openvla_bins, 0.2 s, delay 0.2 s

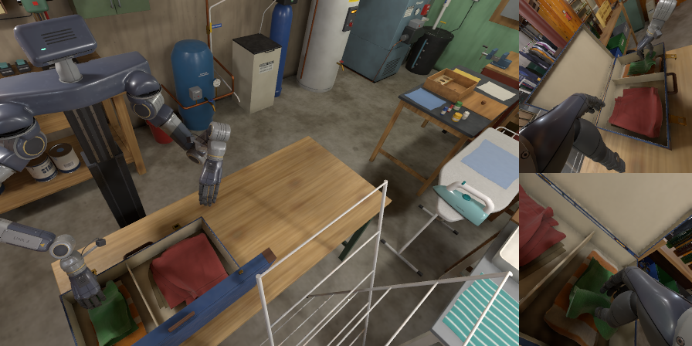R -596 450 1032, -9 68 73, 62 61 -50, 30, tips 15 26 125, 21 70 128, 3 72 127, -14 74 125, -31 74 112. L -201 68 1078, -8 68 73, 20 -71 68, 96, tips 15 13 123, 21 -106 124, 4 -107 125, -12 -107 122, -28 -104 102. Base. Camera 1235, 9 -68 -73

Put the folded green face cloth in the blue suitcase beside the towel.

129 128 127 128 128 128 209 128 130 129 128 129 127 127 131 128 128 130 128 129 131 127 128 128 128 128 128 128 255 128 128 128 128 128 128 128 128 128 128 128 128 128 128 128 128 128 128
